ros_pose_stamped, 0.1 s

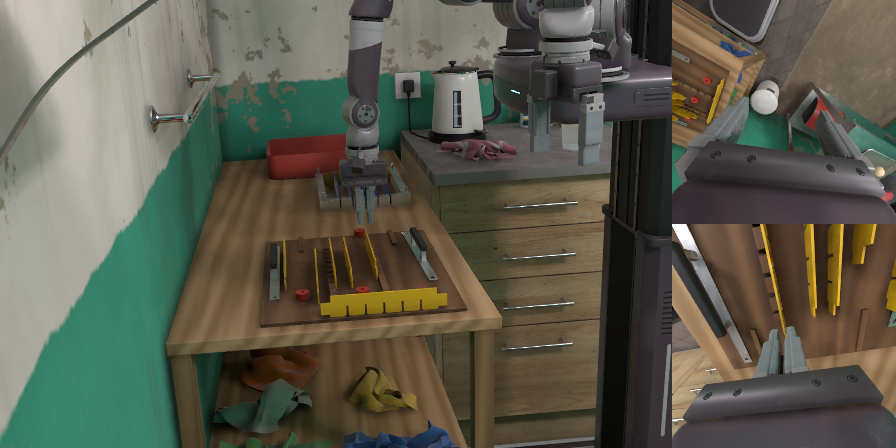R 428 -81 80, 0 0 -100, 100 0 0, 10. L 186 434 317, -1 0 -100, -35 94 0, 94. Base. Camera 560 1507 571, -4 -95 -30, -100 6 -6
right_pose: {position: {x: 0.4279, y: -0.0813, z: 0.0796}, orientation: {x: -0.707, y: -0.707, z: -0.002, w: 0.001}}
right_gripper: {position: 0.0099}
left_pose: {position: {x: 0.1863, y: 0.4344, z: 0.3171}, orientation: {x: 0.178, y: -0.984, z: 0.001, w: 0.003}}
left_gripper: {position: 0.0940}
base: {forward: 0.0000, left: 0.0000, turn_left: 0.000}

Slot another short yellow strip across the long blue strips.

right_pose: {position: {x: 0.4276, y: -0.0808, z: 0.0618}, orientation: {x: -0.704, y: -0.710, z: -0.001, w: 0.001}}
left_pose: {position: {x: 0.1865, y: 0.4343, z: 0.3171}, orientation: {x: 0.178, y: -0.984, z: 0.002, w: 0.003}}
